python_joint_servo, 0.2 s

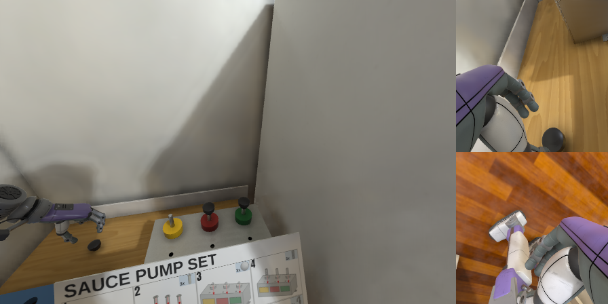R joints -15 23 -25 52 -31 23 -129, -29 -214 472, 75 43 -50, -60 12 -79, 30, tips 15 25 124, 21 69 125, 4 69 126, -12 70 122. L joints 109 89 -107 71 139 -51 -78, 416 544 859, 0 0 -100, -80 60 0, 48, tips 15 -15 124, 24 -78 125, 6 -78 125, -10 -40 66. Torso joints 419. Base. Camera 181 18 1330, 88 17 -45, 20 -98 0
right.servo_j([-0.265, 0.396, -0.431, 0.912, -0.545, 0.408, -2.257])
right.gripper.move(0.030)
right.move_thumb(0.015, 0.025, 0.124)
right.move_index(0.021, 0.069, 0.125)
right.move_middle(0.004, 0.069, 0.126)
right.move_ring(-0.012, 0.070, 0.122)
left.servo_j([1.896, 1.548, -1.869, 1.243, 2.420, -0.888, -1.368])
left.gripper.move(0.048)
left.move_thumb(0.015, -0.015, 0.124)
left.move_index(0.024, -0.078, 0.125)
left.move_middle(0.006, -0.078, 0.125)
left.move_ring(-0.010, -0.040, 0.066)
torso.move(0.419)
base.move(0.000, 0.000, 0.000)

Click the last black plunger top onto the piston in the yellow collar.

left.servo_j([1.878, 1.533, -1.877, 1.226, 2.448, -0.875, -1.393])
left.gripper.move(0.047)
left.move_thumb(0.015, -0.016, 0.124)
left.move_index(0.023, -0.078, 0.125)
